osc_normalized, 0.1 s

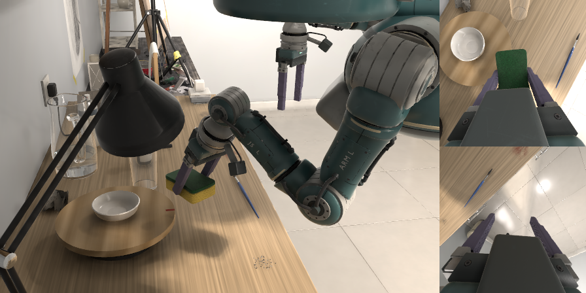R 361 -199 214, 0 0 -100, 0 -100 0, 80. L 393 174 127, 49 -10 -87, -20 -98 0, 59. Camera -131 802 580, 53 -74 -41, -81 -58 0

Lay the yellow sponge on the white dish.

[0.000, 0.000, 0.000, 0.000, 0.000, 0.000, -1.00, 0.056, 0.049, 0.016, 0.001, 0.002, 0.111, -0.45]
